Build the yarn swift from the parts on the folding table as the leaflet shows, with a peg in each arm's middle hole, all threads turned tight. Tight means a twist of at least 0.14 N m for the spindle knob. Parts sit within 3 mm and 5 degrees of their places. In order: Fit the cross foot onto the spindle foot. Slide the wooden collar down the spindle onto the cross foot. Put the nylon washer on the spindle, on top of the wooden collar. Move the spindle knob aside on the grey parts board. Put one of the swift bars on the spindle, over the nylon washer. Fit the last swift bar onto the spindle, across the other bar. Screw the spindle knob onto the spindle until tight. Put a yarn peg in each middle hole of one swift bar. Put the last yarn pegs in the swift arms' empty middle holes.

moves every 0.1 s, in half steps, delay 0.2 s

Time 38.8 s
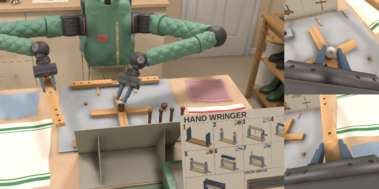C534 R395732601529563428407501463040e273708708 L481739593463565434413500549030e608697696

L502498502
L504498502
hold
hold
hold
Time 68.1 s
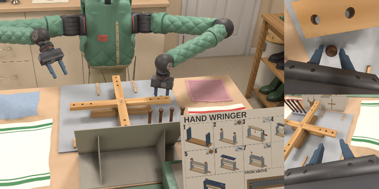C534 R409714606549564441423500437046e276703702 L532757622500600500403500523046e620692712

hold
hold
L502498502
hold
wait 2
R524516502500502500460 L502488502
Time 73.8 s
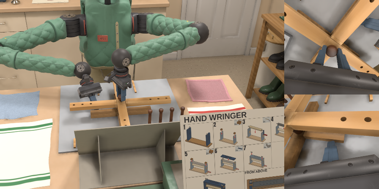C534 R451757597538564433413500451000e309713664 L481737594500600500462500592030e578684676

L500498504500602500500
L502500504500600500500
L502500502500600500500
L502500502502604500500e491524489
L500500502502604500500
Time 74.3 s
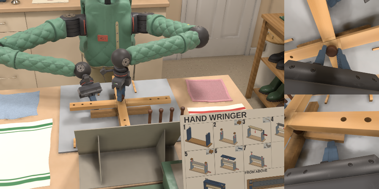C534 R451757597538564433413500451000e309713664 L481737594500600500551500586030e579689675

L500498504500604500500
L502498504500604500500
L502498504500602500500
L502500502500602500500e491520489
L502500502502604500500
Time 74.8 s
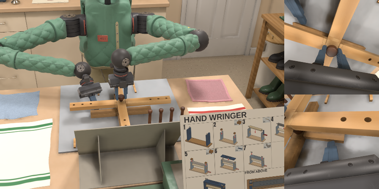C534 R451757597538564433413500451000e309713664 L481737594500600500599500510030e579694674

L502500504500602500500
L502500504500594500500
L502500502500560500500
hold
L502498504500504500500
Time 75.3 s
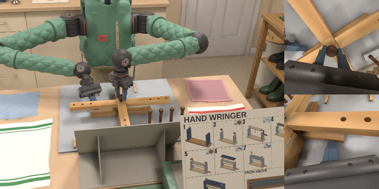C534 R451757597538564433413500451000e309712664 L481737594500600500575500434030e579697673

hold
hold
L502500502500498500510
hold
hold
hold
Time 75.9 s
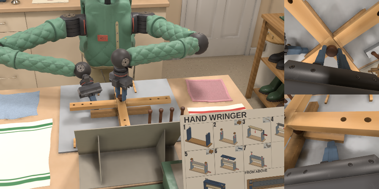C534 R451757597538564433413500451000e309712664 L481737594500600500574500433033e579697673

L502496502500492500500
L502494504500454500500e490496495
L502496504500412500500
L500496502500390500500
L500496502500386500500e488490495
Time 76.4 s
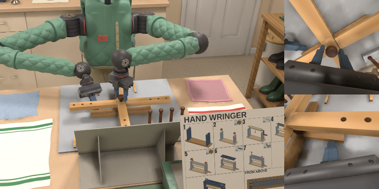C534 R451757597538564433413500451000e309713664 L481737594500600500592500460040e579695674

L502496502500386500500
L502496502500386500500
L502498502500386500500
L502496502498388500500e492492497
L502496504498388500500
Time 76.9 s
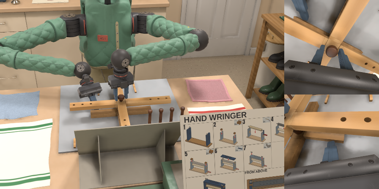C534 R451757597538564433413500451000e309713664 L481737594500600501581499559040e579691674

L502496504498386500500e494490500
L502498502500386502500
L502496502500386502500e488484497
L502498502500384500500
L500496502500386500500
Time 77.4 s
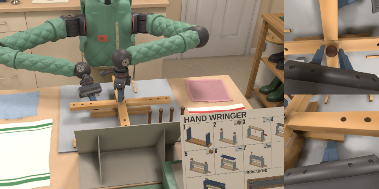C534 R451757597538564433413500451000e309713664 L481737594499600500490500600040e579686676

L500496502500388500500
L502496502500386500500
L504498502500386500500e486482497
L502498502498386500500
L502496504498388500500
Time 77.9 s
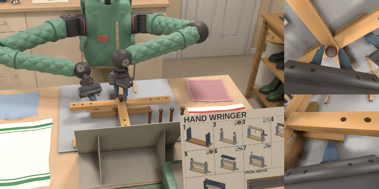C534 R451757597538564433413500451000e309713664 L481738594500600500409500542040e578680677

L502496504500388500500
L502496502500386500500e482482497
L502498502500386500500
L502496502500386500500
L502496502500386500500e478478497
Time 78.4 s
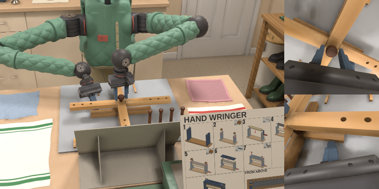C534 R451757597538564433413500451000e309713664 L481737594500600500418500443040e576673679

L500496502500386500500
L500496502500386500500
L502498504500386500500
L504496502500394500500e478476501
L504496502500432500500
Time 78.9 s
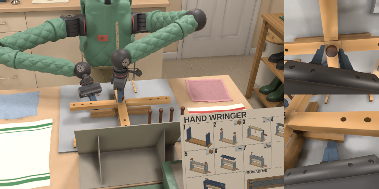C534 R451757597538564433413500451000e309713664 L481737594500600500507500400040e573665681

hold
L500498504
L502498502500500500460
hold
hold
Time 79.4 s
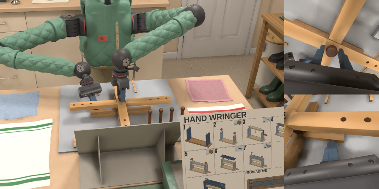C534 R451757597538564433413500451000e309713664 L481737594500600500537500407040e571661682

hold
hold
hold
L500498504500508500500
L500498504500546500500
L500498504500588500500
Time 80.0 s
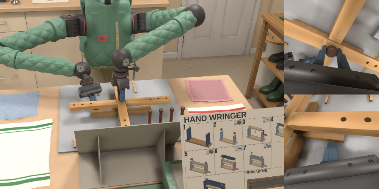C534 R451757597538564433413500451000e309713664 L481737594501600500536500407030e571662682

L502498502502612500500
L502498502502614500500
L502498504502614502500
L500498504500612500500e501540484
L500498504500614500500
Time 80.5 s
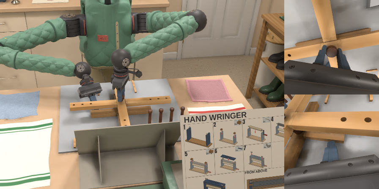C534 R451757597538564433413500451000e309713664 L481737594501600500454500411030e575671679

L500498504502614500500
L502498502502612500500e497536484
L502498502502614500500
L502498504500612498500
L502498504500616500500
